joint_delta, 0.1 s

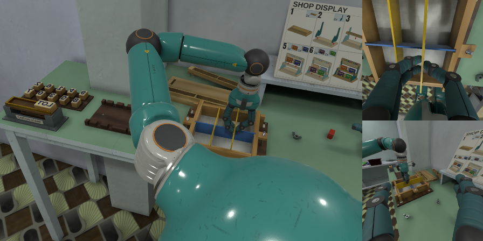R joints 36 46 19 124 108 -64 61, 456 -165 247, 35 93 -7, 94 -35 -1, 126, tips 0 -75 146, 12 74 147, -12 74 147. L joints 114 66 -82 115 -79 88 -8, 441 161 92, -1 7 -100, 16 -98 -7, 0, tips 0 8 145, 12 -8 146, -12 -8 146. Torso joints 420. Base. Camera -292 57 691, 72 29 -63, 40 -91 5

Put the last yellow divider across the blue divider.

L488497495504486489505500t500485493i500512495m500511495 B500500500
